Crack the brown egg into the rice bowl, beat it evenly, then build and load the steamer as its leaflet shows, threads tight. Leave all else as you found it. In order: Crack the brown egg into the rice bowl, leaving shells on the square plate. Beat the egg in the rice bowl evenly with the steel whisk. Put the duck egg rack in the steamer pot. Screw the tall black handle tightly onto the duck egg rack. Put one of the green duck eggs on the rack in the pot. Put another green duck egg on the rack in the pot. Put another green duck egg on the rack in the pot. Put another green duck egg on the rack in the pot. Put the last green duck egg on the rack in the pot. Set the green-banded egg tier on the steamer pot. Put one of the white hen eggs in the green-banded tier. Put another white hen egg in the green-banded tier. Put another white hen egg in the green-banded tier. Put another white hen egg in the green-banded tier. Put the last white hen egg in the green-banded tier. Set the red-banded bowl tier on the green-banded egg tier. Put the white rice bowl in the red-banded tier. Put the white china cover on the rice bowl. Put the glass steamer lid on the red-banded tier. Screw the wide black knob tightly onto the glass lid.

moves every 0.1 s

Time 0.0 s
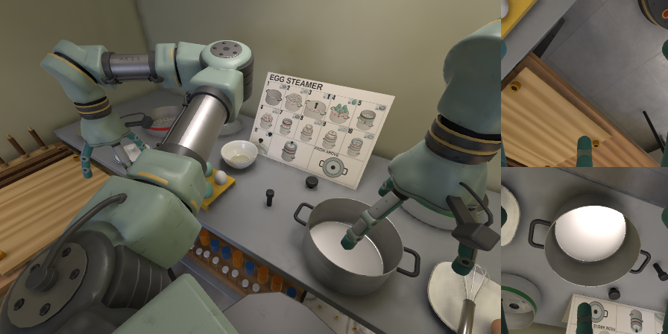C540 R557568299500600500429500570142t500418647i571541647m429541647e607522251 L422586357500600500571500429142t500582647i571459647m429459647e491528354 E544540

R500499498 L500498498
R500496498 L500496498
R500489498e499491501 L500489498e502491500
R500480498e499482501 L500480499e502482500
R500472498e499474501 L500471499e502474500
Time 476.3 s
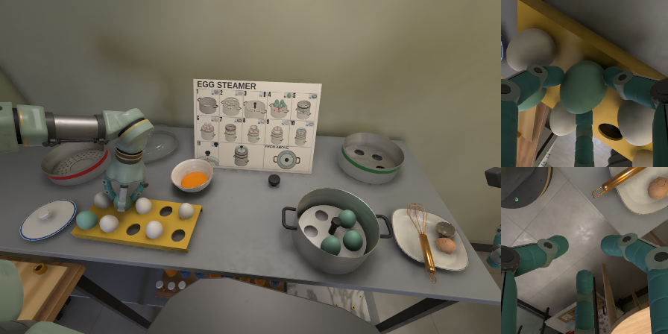C544 R606583288500600500598500518036t500474646i522513647m478513647e643527228 L410624349463591480562540567042t500528647i526485647m475485647e387542313 E514544

Lt500493497i489507496m508505497
Lt500492498
Lt500492498i489506497m509505497
Lt500491497i489507496m510505496
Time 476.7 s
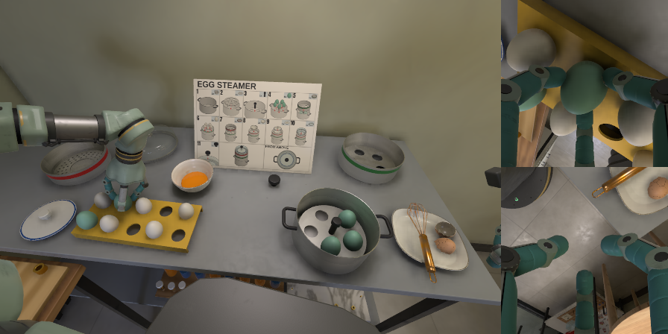C544 R606583288500600500598500518036t500474646i522513647m478513647e643527228 L410624349463591480562540567039t500527647i524486647m476486646e388542313 E514544

Lt500492497i490506496
Lt500494498i492505497m507504497
Li491505497
hold
L500493499
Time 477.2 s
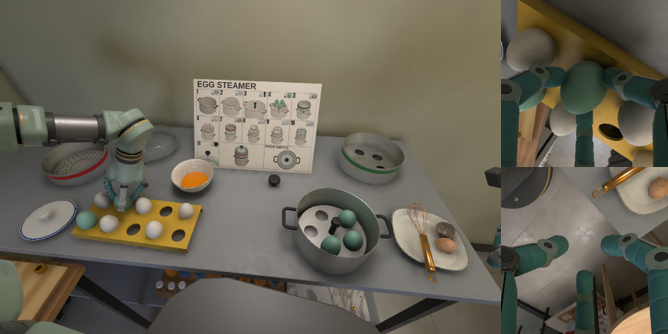C544 R606583288500600500598500518036t500474646i522513647m478513647e643527228 L410624349463591480562540567039t500527647i524486647m476486646e388542313 E514544

L500482499
L505468498500501500500
L513455497500502500500
L527454495500503500500
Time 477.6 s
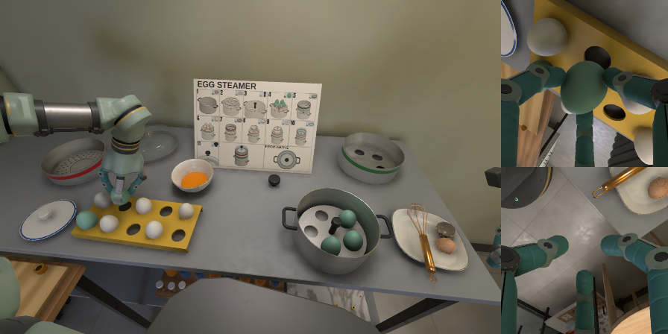C544 R606583288500600500598500518036t500474646i522513647m478513647e643527228 L412613348462591481563540566039t500527647i524486647m476486646e387537312 E514544

L542463493500505500500t500492497i490506496m509505497
L554477490500506500500t500491497i488507495m510505496
L561487489500507500500m511505496
L564492488500507500500
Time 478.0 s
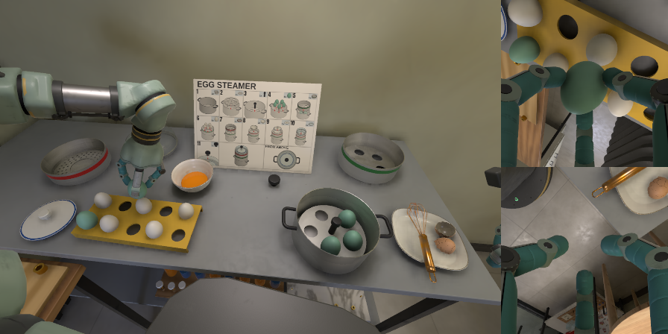C544 R606583288500600500598500518036t500474646i522513647m478513647e643527228 L428606346461591484567540562039t500527646i524486647m476486646e395531318 E514544

L564494488500508500500
L564495487499508500500
L564495488500507500500
L564496488500507499500
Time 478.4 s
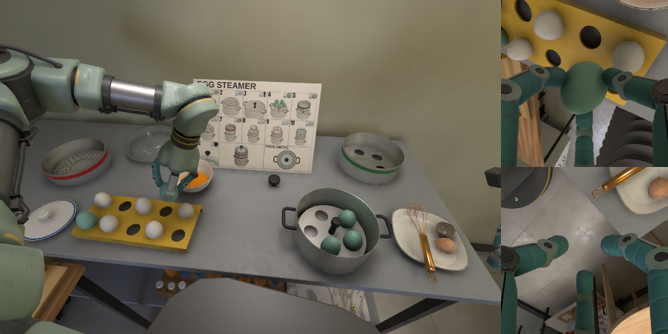C544 R606583288500600500598500518036t500474646i522513647m478513647e643527228 L453604342459590488573540555039t500527646i524486647m476486646e411530327 E514544

L564495488500507499500
L564495488499507499500
L564495488500507500500
L564495488500507500500
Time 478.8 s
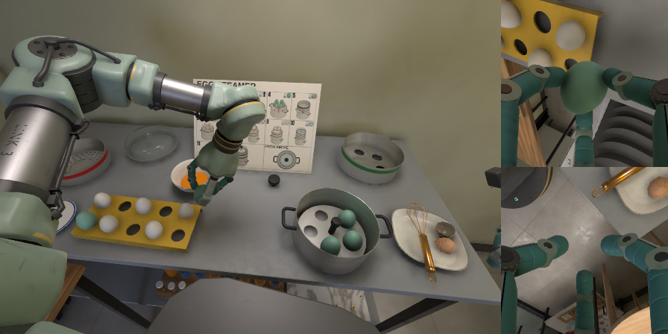C544 R605583287500600500598500518036t500474646i522513647m478513647e643527228 L476603338458590491578541548039t500527646i524486647m476486646e430530334 E514544

L563495488500508500500
L563495489500508499500
L563496489500508499500
L563495488500507499500
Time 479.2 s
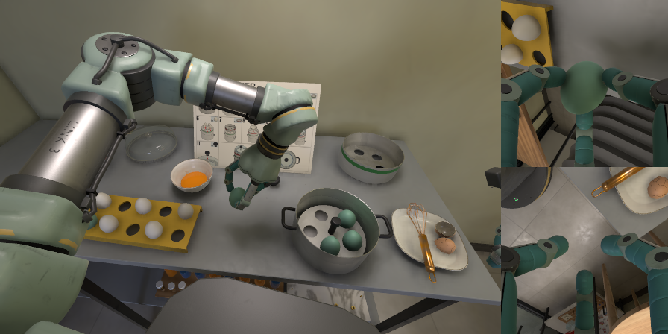C544 R605583287500600500598500518036t500474646i522513647m478513647e643527228 L496602334458590494581541541039t500527646i524486647m476486646e452529336 E514544

L563495488500507499500
L563495488500507499500
L563495488500508499500
L563495488500508500500e564504480
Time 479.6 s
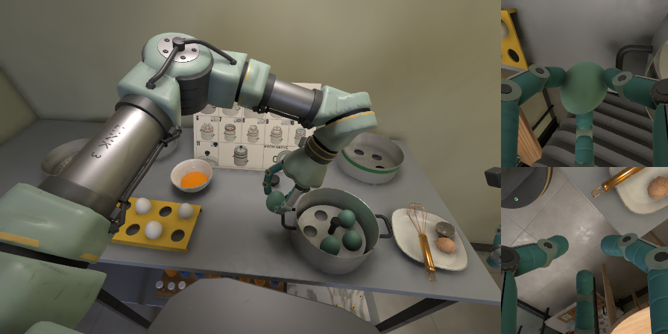C544 R605583287500600500598500518036t500474646i522513647m478513647e643527228 L518601330458591498585541534039t500527646i524486647m476486646e475529332 E514544

L563495489501508500500
L557498489501507499500
L547503491501506499500
L531506493
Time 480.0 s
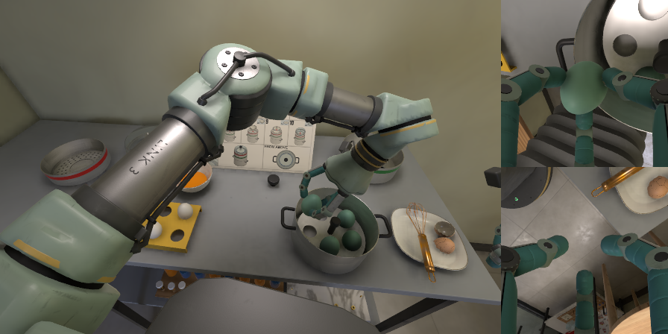C544 R605583288500600500598500518036t500474646i522513647m478513647e642527228 L540601327457590502588541526039t500527646i524486647m476486646e494530324 E514544

L515505496
L504501499
Li488506496m510506496
hold
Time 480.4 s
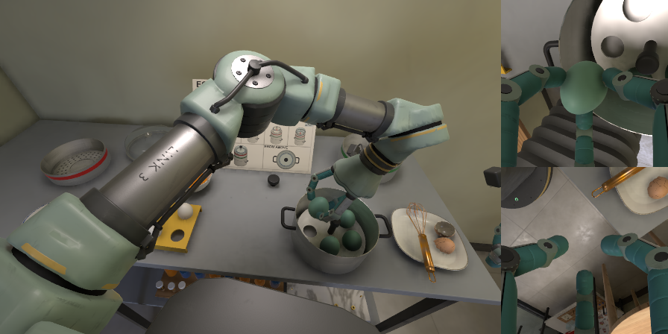C544 R605583288500600500598500518036t500474646i522513647m478513647e642527228 L543602326458591503588540525039t500527646i524486647m476486646e499532321 E514544

hold
hold
hold
L497498499
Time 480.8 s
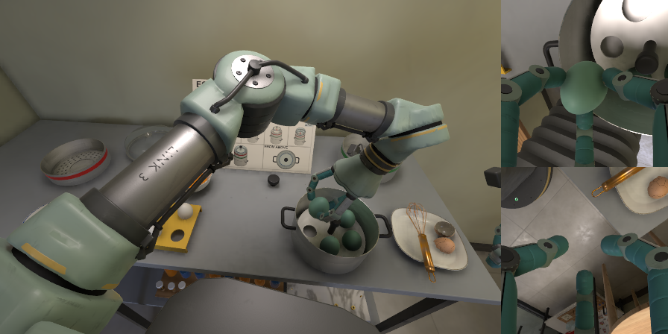C544 R605583288500600500598500518036t500474646i522513647m478513647e642527228 L543602326458591503588540526039t500527646i524486647m476486646e499532321 E514544

hold
hold
hold
hold
L498508500499492497500
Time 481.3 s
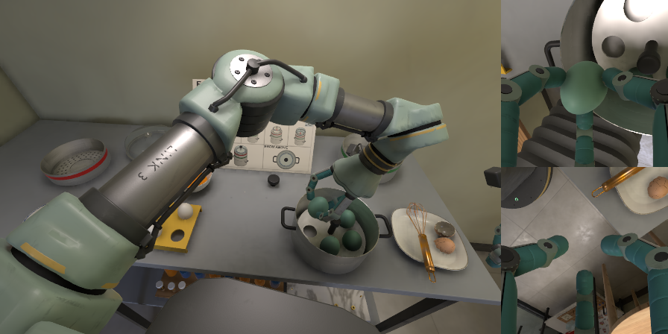C544 R605583288500600500598500518036t500474646i522513647m478513647e642527228 L543602326458591503588540526039t500527646i524486647m476486646e499532322 E514544

L498517501499484494500
L497526502499482494500
L497528501499487495500
L498530500
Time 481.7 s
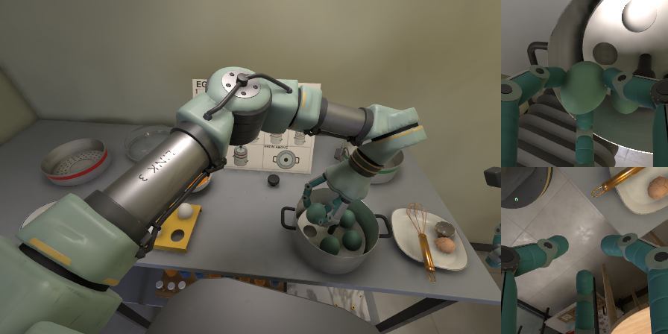C544 R605583288500600500598500518036t500474646i522513647m478513647e642527228 L543609327464593495585535540039t500527646i524486647m476486646e495539325 E514544

L498529499
L499526498
L499522498
L499517499
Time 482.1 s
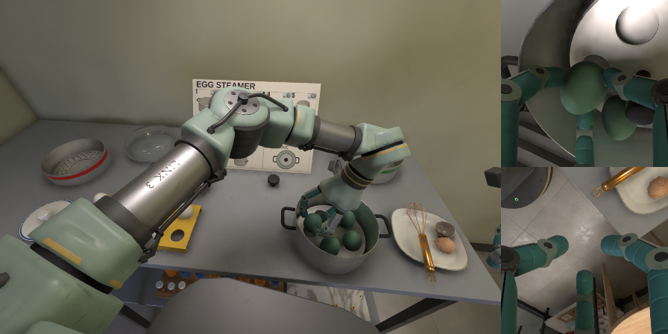C544 R605583287500600500598500518036t500474646i522513647m478513647e642527228 L543619327465593494584535541039t500527646i524486647m476486646e495546326 E514544

L498513499
hold
L499502499
hold
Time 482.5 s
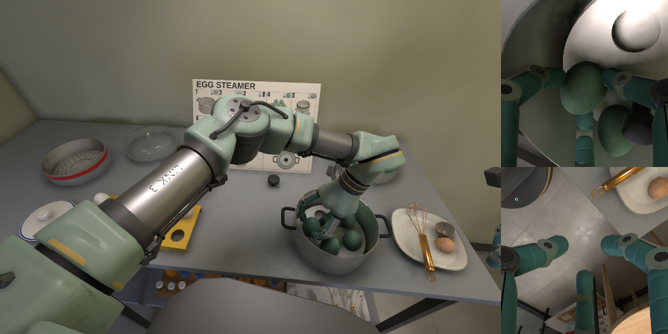C544 R605583288500600500598500518036t500474646i522513647m478513647e642527228 L543623327465593494584535541039t500527646i524486647m476486646e495549326 E514544

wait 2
Lt500493498i491505497m508504497
Lt500498499i497502499m503501499
Lt500501500i501500500m499500500
L498499499t500502500i502499500m498499500
Lt500503500i502499500m498499500
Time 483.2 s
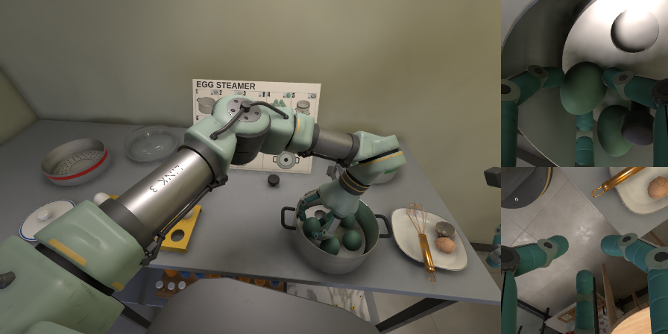C544 R605583288500600500598500518036t500474646i522513647m478513647e642527228 L543623327465593494584535541042t500528647i525485647m474485646e495549326 E514544

hold
L499497499
L501490500
L504481500
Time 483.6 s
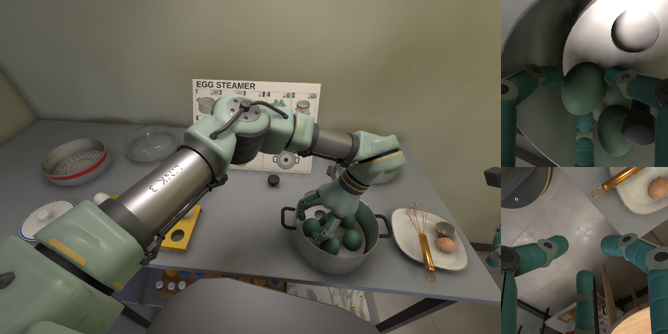C544 R605583288500600500598500518036t500474646i522513647m478513647e642527228 L543622327465593494584535541046t500530647i526484647m473485646e495548326 E514544

L507469501i501500500m501500500
L507461501
L497456504501499499500t500501500
L483457508502499498500e481474508
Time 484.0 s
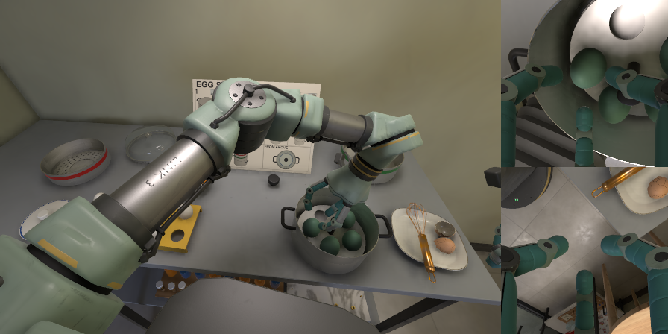C544 R605583288500600500598500518036t500474646i522513647m478513647e642527228 L545611328465593494584534541046t500531647i527484647m473485646e497540324 E514544

L462469515503499497500
L447485520504499496500
L437497524504499495500m499500500
L436500525505499495500
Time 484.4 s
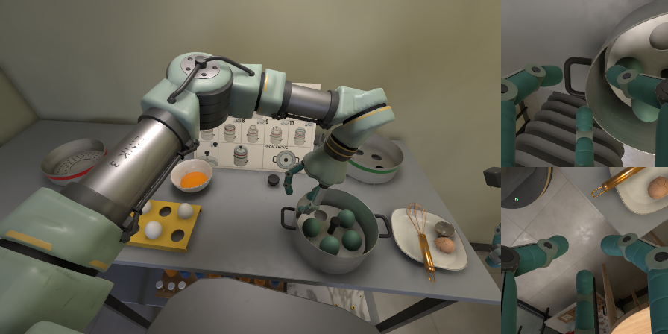C544 R605583288500600500598500518036t500474646i522513647m478513647e642527229 L530603334469595498585528544046t500531647i527484647m473485646e478535332 E514544

L436500524505499495500
L436500523505499495500
L435501521505499495500
L434501519505499495500
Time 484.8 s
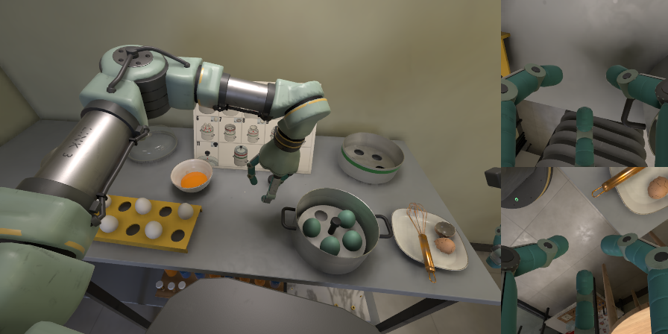C544 R605583287500600500598500518036t500474646i522513647m478513647e643527228 L509604343476597503586520546047t500531647i527484647m473485646e453534337 E514544

L433501516505498495500
L433501513505498494500e426506491
L432501510506498494500e425506485
L432501507506499495500e426508480
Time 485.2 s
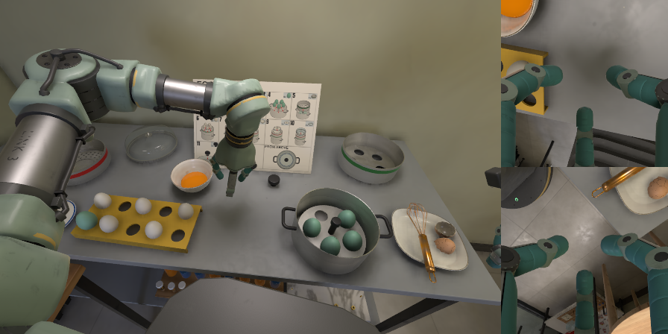C544 R605583287500600500598500518036t500474646i522513647m478513647e643527228 L486605349483598509586511549047t500531647i527484647m473485646e427535334 E514544

L431501504506499495500
L432501500506499495500
L431501497506499494500
L432501493506499494500
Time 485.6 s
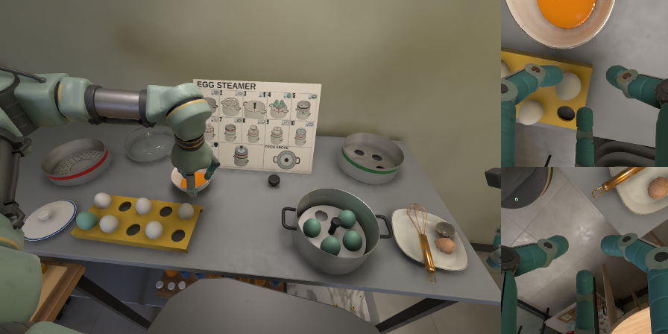C544 R606583287500600500598500518036t500474646i522513647m478513647e643527228 L463606350489598516586501551047t500531647i527484647m473485646e401537323 E514544

L432501491506498494500
L433502488507498495500
L433501487507498495500
L433501484507499495500
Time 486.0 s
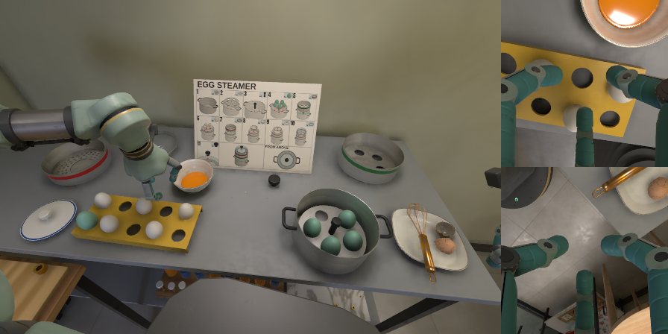C544 R606583288500600500598500518036t500474646i522513647m478513647e643527228 L439606347496597524585491552047t500531647i527484647m473485646e378543303 E514544

L434501481506499494500
L436501478506499494500
L437501474506498494500
L439501471507498495500e477526415
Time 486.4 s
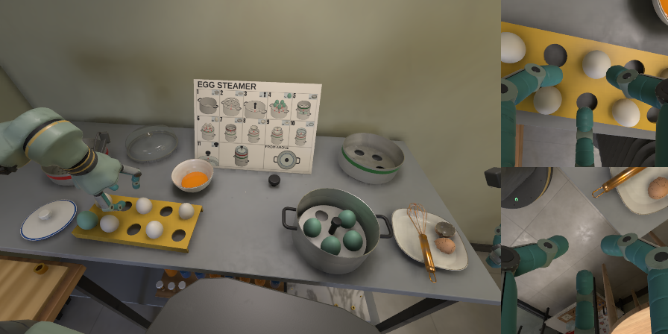C544 R606583288500600500598500518036t500474646i522513647m478513647e643527228 L417607341503595531583481552047t500531647i527484647m473485646e363550275 E514544

L440502468507498495500e485528414
L443502467506499495500
L448501468505499496500
L456500473505499497500
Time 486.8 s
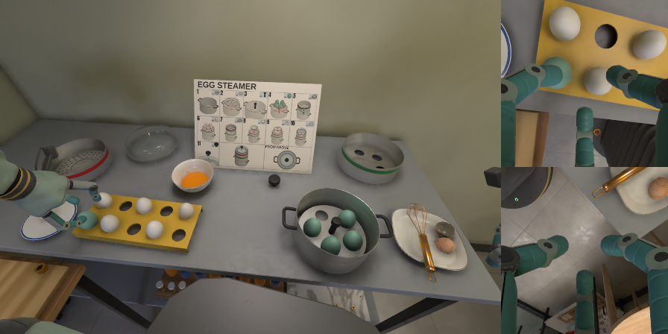C544 R606583288500600500598500518036t500474646i522513647m478513647e644527229 L396608331508592538581471552047t500531647i527484647m473485646e359559246 E514544

L473500482
hold
L498499497
hold
